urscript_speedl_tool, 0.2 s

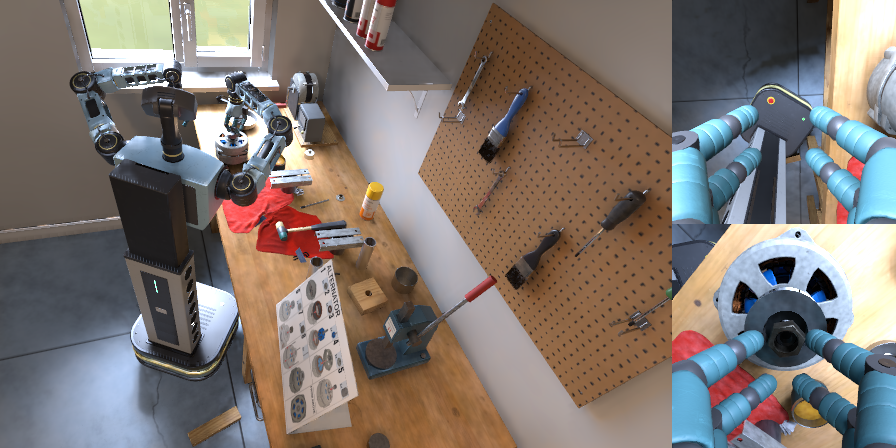R -229 1113 1525, 0 100 0, 38 0 92, 29, tips 18 -22 131, 19 23 131, -19 14 128, -19 -14 128. L -456 1081 1471, -1 100 2, 96 0 29, 36, tips 19 26 131, 19 -26 131, -19 -26 131, -19 25 131. Base. Camera 1281, 14 72 68, 98 -19 0

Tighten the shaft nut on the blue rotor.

speedl(in_tool([0.009, 0.042, 0.002, -0.01, 0.02, -2.22]), a=5) # right
rq_move(186) # right
set_thumb([0.000, -0.005, 0.000]) # right
set_index([0.000, 0.000, 0.000]) # right
set_middle([0.000, 0.010, 0.003]) # right
set_ring([0.000, -0.015, 0.004]) # right
speedl(in_tool([0.000, 0.000, 0.000, 0.00, 0.00, 0.00]), a=5) # left
rq_move(173) # left
set_thumb([0.000, 0.000, 0.000]) # left
set_index([0.000, 0.000, 0.000]) # left
set_middle([0.000, 0.000, 0.000]) # left
set_ring([0.000, 0.000, 0.000]) # left
set_base([0.000, 0.000, 0.00])
